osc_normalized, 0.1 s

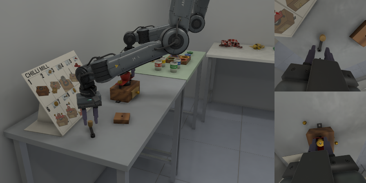R 419 -55 111, 0 1 -100, -99 -12 0, 25. L 364 436 62, 0 0 -100, -74 -68 0, 34. Base. Camera -202 1199 581, 38 -84 -38, -91 -42 0

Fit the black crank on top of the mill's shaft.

[0.001, -0.004, 0.000, 0.000, -0.001, -0.047, 0.99, 0.000, 0.000, 0.000, 0.000, 0.000, 0.000, 0.29, 0.000, 0.000, 0.000]
